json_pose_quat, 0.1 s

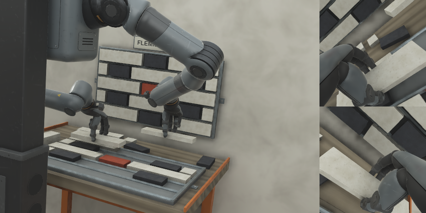R 504 -267 98, -5 0 -100, 100 -2 -5, 49, tips 17 14 124, 26 79 125, 6 79 125, -13 42 57. L 357 -22 68, 5 0 -100, -100 3 -5, 49, tips 16 -15 124, 27 -80 125, 6 -80 125, -13 -42 56. Base. Camera -889 -742 489, 92 35 -19, 37 -92 10
{"right": {"position": [0.504, -0.267, 0.098], "rotation": [0.016, -0.715, -0.699, 0.017], "gripper": 0.049, "thumb": [0.017, 0.014, 0.124], "index": [0.026, 0.079, 0.125], "middle": [0.006, 0.079, 0.125], "ring": [-0.013, 0.042, 0.057]}, "left": {"position": [0.357, -0.022, 0.068], "rotation": [0.018, -0.697, 0.717, -0.018], "gripper": 0.049, "thumb": [0.016, -0.015, 0.124], "index": [0.027, -0.080, 0.125], "middle": [0.006, -0.080, 0.125], "ring": [-0.013, -0.042, 0.056]}, "base": [0.000, 0.000, 0.000]}

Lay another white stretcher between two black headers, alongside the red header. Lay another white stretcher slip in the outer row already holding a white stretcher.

{"right": {"position": [0.466, -0.290, 0.095], "rotation": [0.025, -0.715, -0.699, 0.025], "gripper": 0.033, "thumb": [0.018, 0.036, 0.120], "index": [0.025, 0.068, 0.123], "middle": [0.006, 0.067, 0.122], "ring": [-0.013, 0.042, 0.056]}, "left": {"position": [0.308, -0.062, 0.070], "rotation": [0.026, -0.693, 0.720, -0.023], "gripper": 0.034, "thumb": [0.018, -0.038, 0.119], "index": [0.026, -0.069, 0.124], "middle": [0.006, -0.069, 0.122], "ring": [-0.013, -0.043, 0.057]}}
